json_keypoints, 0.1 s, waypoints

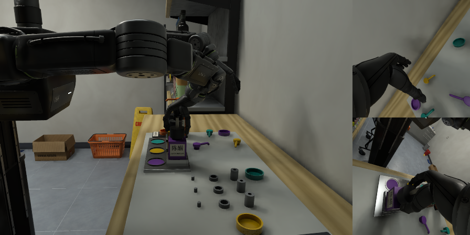R 469 -30 994, 0 0 -100, -80 61 0, 54, tips 13 6 104, 20 72 105, 5 73 105, -8 34 56, -18 33 50. L 662 130 1092, 1 0 -100, -92 40 0, 81, tips 13 10 103, 18 -89 104, 3 -90 105, -11 -90 102, -24 -88 86. Base. Camera 379 -780 1217, 11 96 -24, 99 -11 0
{"right": {"points": [468.6, -30.6, 1113.8, 497.9, -52.5, 993.6, 439.1, -7.7, 993.9], "thumb": [12.8, 5.9, 104.4], "index": [20.5, 72.1, 105.2], "middle": [4.8, 72.8, 105.4], "ring": [-8.5, 34.0, 55.6], "little": [-18.2, 32.7, 50.3]}, "left": {"points": [661.3, 130.4, 1212.0, 615.7, 150.4, 1091.7, 708.1, 110.6, 1092.2], "thumb": [12.7, 10.3, 103.3], "index": [17.7, -89.0, 104.3], "middle": [3.3, -89.5, 105.2], "ring": [-10.5, -90.1, 102.1], "little": [-23.6, -87.9, 85.7]}, "base": [0.0, 0.0, 0.000]}

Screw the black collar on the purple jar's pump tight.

{"right": {"points": [468.2, -30.5, 1113.8, 495.1, -51.1, 993.7, 441.2, -9.1, 993.9], "thumb": [12.8, 10.9, 104.4], "index": [19.5, 67.1, 105.3], "middle": [5.8, 67.8, 105.4], "ring": [-8.5, 33.8, 55.2], "little": [-18.0, 32.6, 50.3]}, "left": {"points": [661.3, 130.6, 1211.8, 615.8, 150.7, 1091.6, 708.2, 110.9, 1092.1]}, "base": [0.0, 0.1, 0.000]}
